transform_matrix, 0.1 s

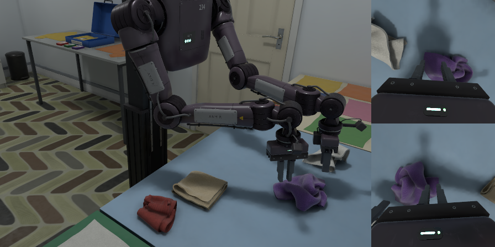R 548 -69 865, 10 -1 -99, -76 -65 -7, 16. L 627 85 864, 10 0 -99, 32 -95 4, 42. Base. Camera 759 -871 1425, -54 72 -45, 80 61 2
right matrix: 0.644 -0.758 0.103 0.548 -0.762 -0.648 -0.006 -0.069 0.071 -0.074 -0.995 0.865; gripper: 0.016
left matrix: 0.940 0.324 0.103 0.627 0.326 -0.945 -0.004 0.085 0.096 0.038 -0.995 0.864; gripper: 0.042
base: 0.000 0.000 0.000

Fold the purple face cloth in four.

right matrix: 0.644 -0.758 0.102 0.548 -0.762 -0.647 -0.005 -0.069 0.070 -0.074 -0.995 0.847
left matrix: 0.940 0.324 0.103 0.627 0.327 -0.945 -0.004 0.084 0.096 0.038 -0.995 0.846
